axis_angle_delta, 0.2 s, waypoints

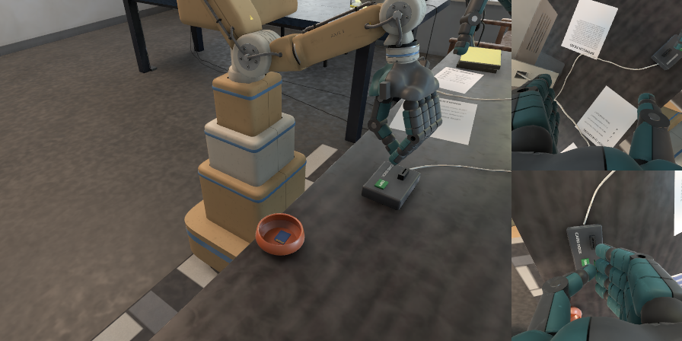R 603 -216 127, 21 -9 -97, 97 -9 22, 0, tips 0 -14 179, 43 8 183, 14 8 183, -14 8 183, -43 8 183. L 679 128 283, 37 -19 -91, -69 -71 -13, 156, tips 0 97 180, 43 -93 183, 14 -93 183, -14 -93 183, -43 -93 183. Camera 784 -920 557, -52 62 -59, 78 62 -4

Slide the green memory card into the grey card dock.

right position: 1.1 3.3 -2.0; rotation: -0.06 0.49 0.87 5.7; thumb: 0.0 1.1 -0.5; index: 0.0 -0.4 -0.1; middle: 0.0 -0.5 -0.2; ring: 0.0 -0.5 -0.2; little: 0.0 -0.4 -0.1
left position: -0.1 0.0 0.0; rotation: -0.14 0.36 -0.92 0.6
